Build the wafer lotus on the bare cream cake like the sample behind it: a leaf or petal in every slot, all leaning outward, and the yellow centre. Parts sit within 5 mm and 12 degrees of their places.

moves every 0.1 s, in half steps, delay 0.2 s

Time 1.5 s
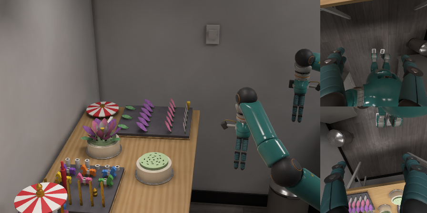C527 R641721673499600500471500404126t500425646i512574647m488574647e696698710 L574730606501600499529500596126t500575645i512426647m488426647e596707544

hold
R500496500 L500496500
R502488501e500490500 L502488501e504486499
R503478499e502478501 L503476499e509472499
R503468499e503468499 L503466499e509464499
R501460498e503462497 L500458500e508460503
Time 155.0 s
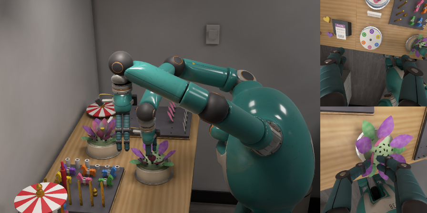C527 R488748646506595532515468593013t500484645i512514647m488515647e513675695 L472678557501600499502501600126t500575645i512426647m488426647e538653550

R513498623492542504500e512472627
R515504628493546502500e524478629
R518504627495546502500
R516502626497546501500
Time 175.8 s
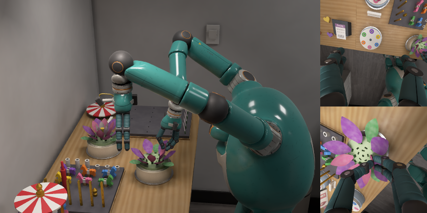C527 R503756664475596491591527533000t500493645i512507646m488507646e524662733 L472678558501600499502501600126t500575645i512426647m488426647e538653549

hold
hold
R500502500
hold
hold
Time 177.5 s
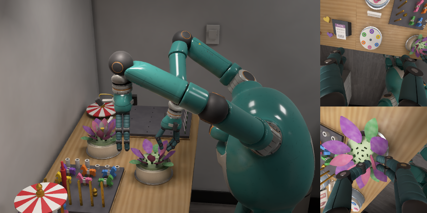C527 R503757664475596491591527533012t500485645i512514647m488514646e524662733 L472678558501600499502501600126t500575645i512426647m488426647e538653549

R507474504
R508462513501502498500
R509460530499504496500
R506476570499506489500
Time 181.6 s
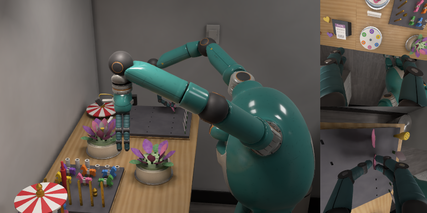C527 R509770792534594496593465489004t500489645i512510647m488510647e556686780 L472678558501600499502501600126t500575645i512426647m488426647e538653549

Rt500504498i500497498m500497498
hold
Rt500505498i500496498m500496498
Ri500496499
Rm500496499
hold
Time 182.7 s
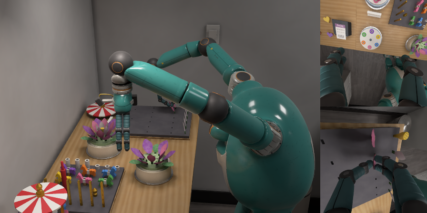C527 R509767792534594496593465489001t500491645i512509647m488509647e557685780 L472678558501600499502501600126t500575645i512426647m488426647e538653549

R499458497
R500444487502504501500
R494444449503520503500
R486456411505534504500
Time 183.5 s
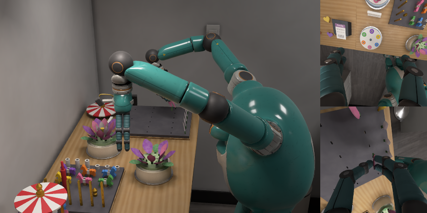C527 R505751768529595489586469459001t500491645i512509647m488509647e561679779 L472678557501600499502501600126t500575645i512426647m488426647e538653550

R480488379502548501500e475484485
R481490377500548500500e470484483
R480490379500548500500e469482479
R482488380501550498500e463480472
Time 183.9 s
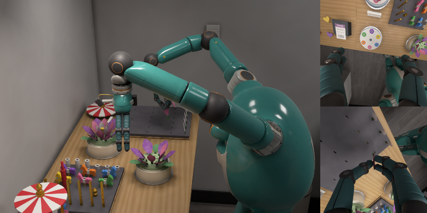C527 R501749741523596482566471431000t500491645i512509647m488509647e556676776 L472679558501600499502501600126t500575645i512426647m488426647e538653550

R482488380499550496500e459478467
R482490380497548497500e456478462
R480490379497548497500e455478457
R480488379498548495500e454476450
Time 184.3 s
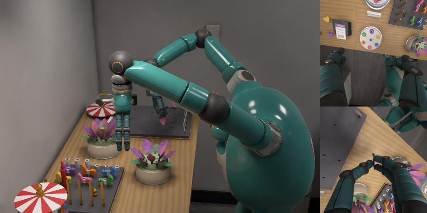C527 R497747713518595474536469412000t500491645i512509647m488509647e546671768 L472678558501600499502501600126t500575645i512426647m488426647e538653549

R483490378496546492500e452472441
R482492380494546492500e453478440
R482500386494544494500e455486440
R485510402496538494500e463486443
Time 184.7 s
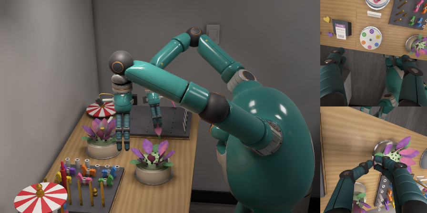C527 R493745686512593466501466406000t500491645i512509647m488509647e536665755 L472679558501600499502501600126t500575645i512426647m488426647e538653550

R492526438497526497500
R495534473496512499500
R498524495
R499508502500500500500
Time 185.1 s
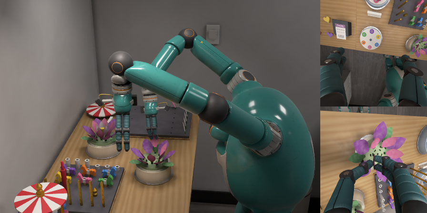C527 R491749671509592462481464409000t500491645i512509647m488508647e529665746 L472678557501600499502501600126t500575645i512426647m488426647e538653549

hold
hold
R496508505
R494514511502498501500
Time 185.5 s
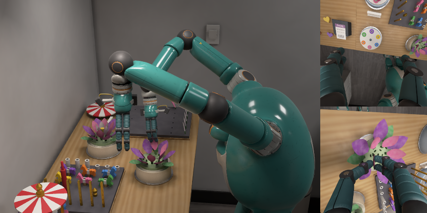C527 R491750671509592462481464409000t500491645i512509647m488508647e528665746 L472678557501600499502501600126t500575645i512426647m488426647e538653549

R492512510
R494508504
R496506501
R496504499
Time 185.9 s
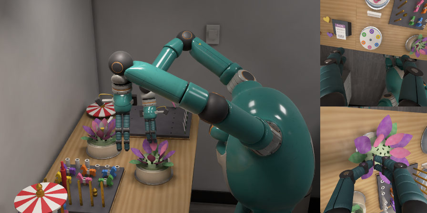C527 R489753673509592463482465408000t500491645i512509647m488508647e528666746 L472678558501600499502501600126t500575645i512426647m488426647e538653549

R496504499
R498506499501500503500
R505506498501500509500
R511506498503500516500
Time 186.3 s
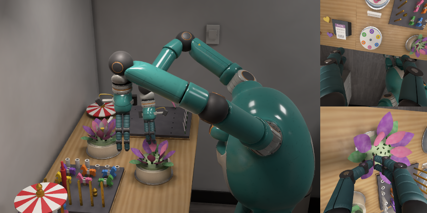C527 R489754673508593463483465408000t500491645i512508647m488509647e527667746 L472678558501600499502501600126t500575645i512426647m488426647e538653549

R513510498504500520500
R513514498502500520500
R509508499502500511500
hold
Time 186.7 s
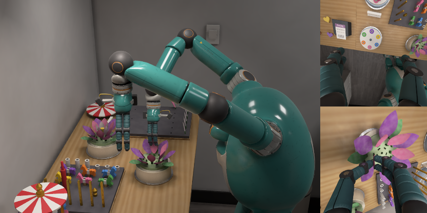C527 R491756672495593464487464407000t500491645i512508647m488509647e530662745 L472678557501600499502501600126t500575645i512426647m488426647e538653549

R500502500500500500500
hold
Rt500503499m500497499
Rt500501500i500499500m500499500
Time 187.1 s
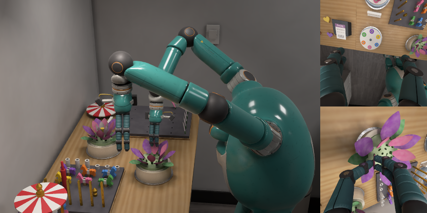C527 R492756672494593465488464407000t500491645i512508647m488509647e530661745 L472678558501600499502501600126t500575645i512426647m488426647e538653549

Rt500499500i500501500m500501500
Rt500498500i500502500m500502500
Rt500497500i500504500m500504500
Rt500496500i500505500m500505500
Rt500496500
Rt500497500
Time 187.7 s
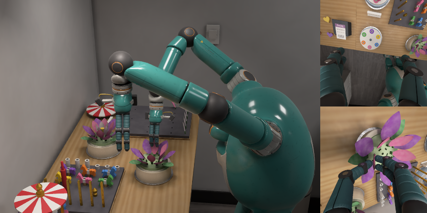C527 R492756672494593465488464407007t500488645i512512647m488512647e530661745 L472678558501600499502501600126t500575645i512426647m488426647e538653549

hold
hold
R500498500
R501488504
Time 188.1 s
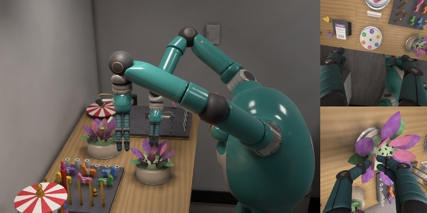C527 R492756672494593465488464407012t500485646i512514647m488514647e530661745 L472678558501600499502501600126t500575645i512426647m488426647e538653549

R501476509
R503464516500498500500
R505460529502494501500
R508474562504480501500
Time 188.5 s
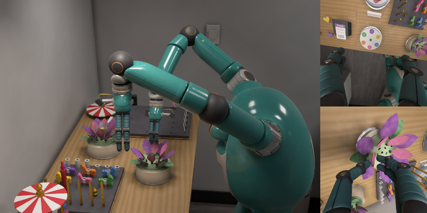C527 R492751674494593465488464407012t500485646i512514647m488514647e533660747 L472678557501600499502501600126t500575645i512426647m488426647e538653549

R512494595508468501500
R512504614508462501500
R512504618508458501500
R515504617508458501500
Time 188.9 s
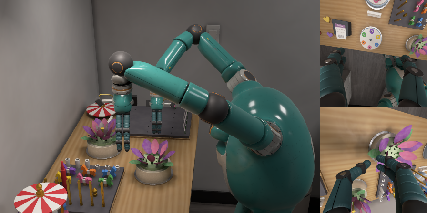C527 R494748693500595469509469405013t500485646i512514647m488514647e542664761 L472678558501600499502501600126t500575645i512426647m488426647e538653549

R517506618506458500500e548524546
R514506619506458500500
R514504619507456498500
R514506619505456498500
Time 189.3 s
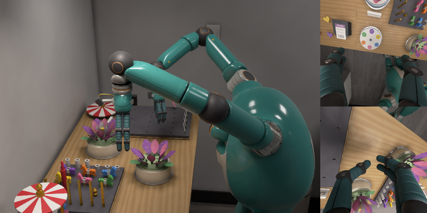C527 R497749719507596475539474412013t500485646i512514647m488514647e553670772 L472678557501600499502501600126t500575645i512426647m488426647e538653550

R513506616503458497500
R513504616503458497500
R513504616501456496500
R514506619501456496500
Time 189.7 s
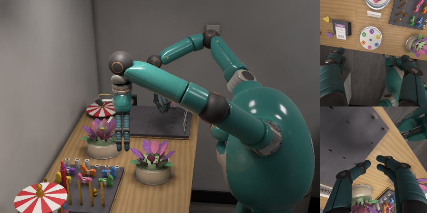C527 R501751746516597481565475428013t500485646i512514647m488514647e560676778 L472678558501600499502501600126t500575645i512426647m488426647e538653550

R515506617499458496500
R513504616499458496500
R512504618498458495500
R512506618498458493500
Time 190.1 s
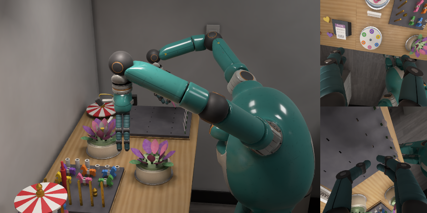C527 R504752773524596487584473452013t500485646i512514647m488514647e563679780 L472678558501600499502501600126t500575645i512426647m488426647e538653550

R514508615496458492500
R511522603496462494500
R509536585498468495500e461518491
R506542551499480496500
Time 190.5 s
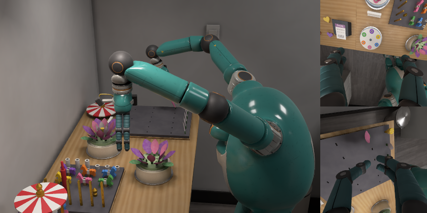C527 R507755799532594493592467480013t500485646i512514647m488514647e557683780 L472678558501600499502501600126t500575645i512426647m488426647e538653550

R500540519
R499524504502496501500
R500508500
hold
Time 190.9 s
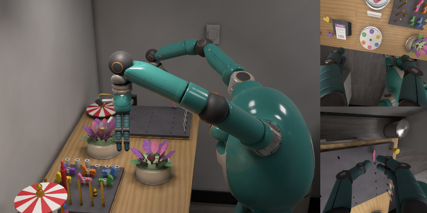C527 R508762806535594496593465489013t500485646i512514647m488514647e553686778 L472678558501600499502501600126t500575645i512426647m488426647e538653549

hold
R504514501
R509526503499502502500
R512528502
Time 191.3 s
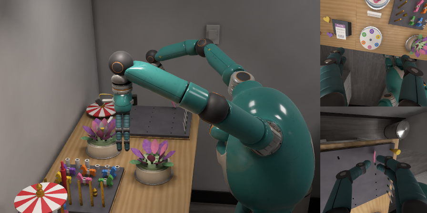C527 R508764806534594496593465489013t500485646i512514647m488514647e553687779 L472678557501600499502501600126t500575645i512426647m488426647e538653549

R509522499
R507518498
R504514499
R503508499
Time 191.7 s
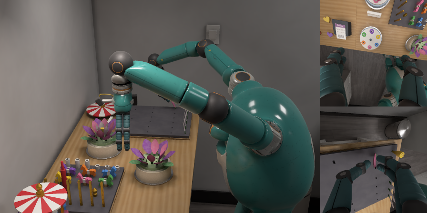C527 R510769806534594496593466489013t500485646i512514647m488514647e554688780 L472678558501600499502501600126t500575645i512426647m488426647e538653549

hold
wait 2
Rt500505500i500494500m500494500
hold
Rt500505500i500494500m500494500
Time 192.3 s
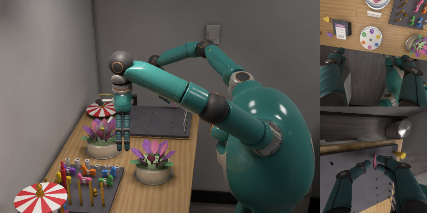C527 R511770806534594496593466489012t500485646i512514647m488514647e555688780 L472678558501600499502501600126t500575645i512426647m488426647e538653549

Rt500505500i500494500m500494500
Rt500505500i500499499m500499499
Rt500503498i500497498m500496498
Rt500504497i500495497m500495497
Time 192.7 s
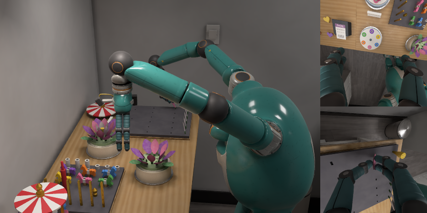C527 R511770806534594496593466489002t500490646i512509648m488509648e555688780 L472678558501600499502501600126t500575645i512426647m488426647e538653549

hold
Rm500495498
Ri500496499
R500498500
R500494500
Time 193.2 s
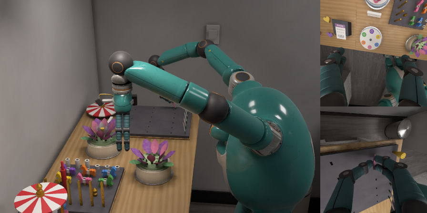C527 R511770806534594496593466489001t500490645i512509647m488509647e555688780 L472678558501600499502501600126t500575645i512426647m488426647e538653549

R500486500
R500480500
R500478500
R498468499
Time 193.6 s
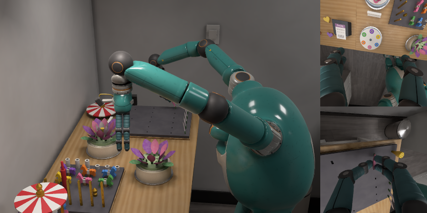C527 R511767806534594496593466489001t500490645i512508647m488509647e556687780 L472678558501600499502501600126t500575645i512426647m488426647e538653549

R499450496
R495442473501502498500
R484448431503508499500
R476460399503512499500
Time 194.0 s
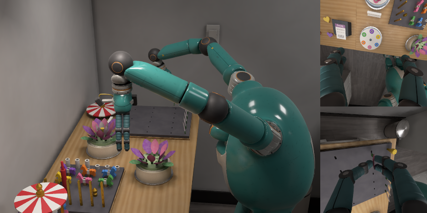C527 R510757803534594496593466488001t500491645i512509647m488508647e558684780 L472678558501600499502501600126t500575645i512426647m488426647e538653549

R474472385503512499500e492474491
R473482383503512499500
R471484380503514499500
R471484380503514497500
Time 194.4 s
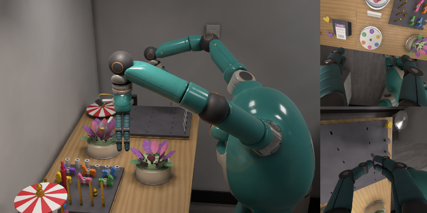C527 R505750779534594495592466479001t500491645i512508647m488508647e558679778 L472678557501600499502501600126t500575645i512426647m488426647e538653550

R471484380503514499500
R471484380503514499500
R473484381503514499500e452480462
R473484381503514499500e450476455
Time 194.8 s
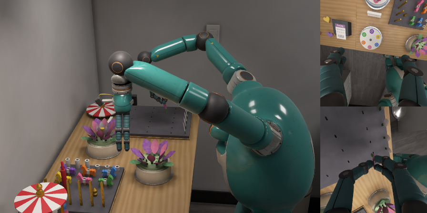C527 R498747752535594494588465469001t500491645i512508647m488508647e549676773 L472678558501600499502501600126t500575645i512426647m488426647e538653550

R471484380503514499500e447480450
R471486382503514499500e447484446
R471484382502514501500e449482440
R471484380502514501500i500496498m500497499e449484434
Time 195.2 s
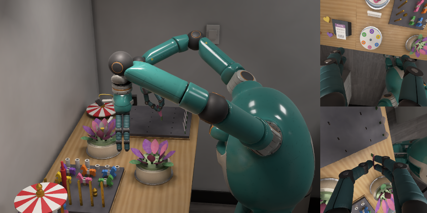C527 R492743722535593492584465457000t500491645i512508647m488508647e537671761 L472678558501600499502501600126t500575645i512426647m488426647e538653549

R471484380501514498500e449488427
R472484378501514498500
R473484381503514499500
R471486380503514499500
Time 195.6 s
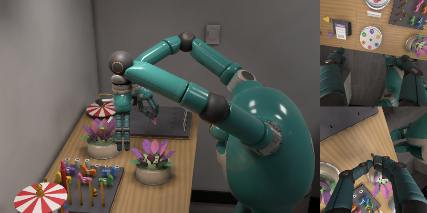C527 R486740698535593490579465449000t500491645i512508646m488508647e526668745 L472678558501600499502501600126t500575645i512426647m488426647e538653550

R471494380503514499500
R476514392503512499500
R481540409502510501500
R485556440
